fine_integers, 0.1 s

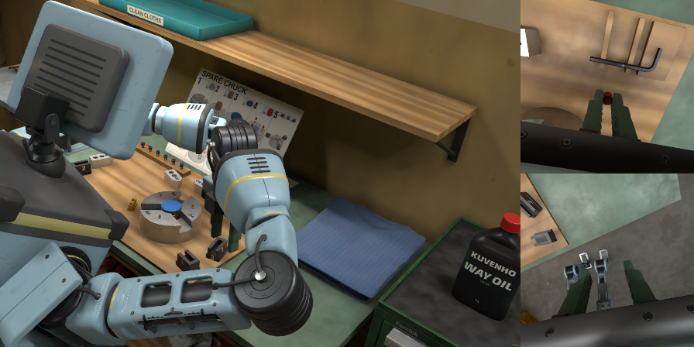R 390 -225 232, 0 0 -100, 1 -100 0, 45. L 636 65 62, 1 0 -100, 17 -99 0, 13. Base. Camera -166 -898 893, 59 63 -50, 77 -63 11
39017,-22459,23151,31373,153,-30,4488,63626,6497,6233,31288,2696,84,1282,0,0,0

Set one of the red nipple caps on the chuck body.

38988,-22424,23144,31368,153,-28,4488,59770,7483,8631,31284,2698,3,27,-2,2,0
